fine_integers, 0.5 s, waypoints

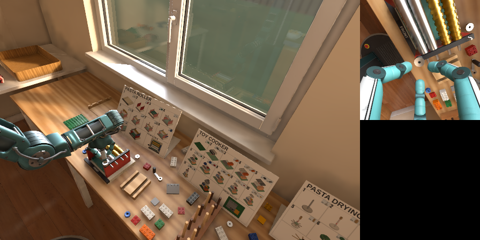R 453 51 180, 1 1 -100, 56 -83 0, 33, tips 0 -25 152, 22 12 152, -21 12 152. Base. Camera 181 -530 918, 63 43 -64, 63 -77 10
45295,5132,17959,-29981,-9211,-164,3335,0,-2536,15221,2153,1243,15243,-2139,1235,15216,0,0,0

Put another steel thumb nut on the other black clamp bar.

45296,5137,18703,-29979,-9208,-138,3328,0,-2496,15195,2141,1205,15215,-2142,1279,15211,1,0,0
